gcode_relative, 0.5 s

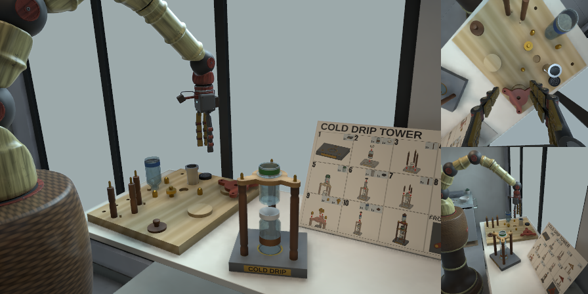R 689 46 1033, -1 0 -100, 42 91 -1, 74. Base. Camera -122 -916 1403, 64 71 -29, 73 -68 -4

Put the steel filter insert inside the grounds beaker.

G91 G1 X29.3 Y99.5 Z-45.7
